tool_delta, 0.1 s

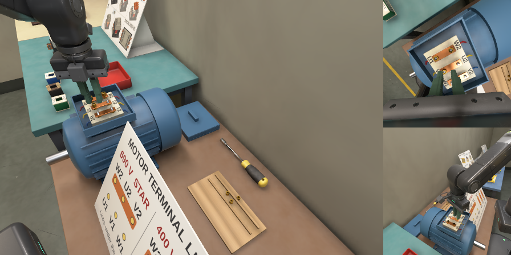R -250 359 474, 0 100 1, 99 0 13, 16. Base. Camera 629, 1 70 71, 100 -1 0

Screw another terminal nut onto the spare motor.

R489536473500500487503 B500500500
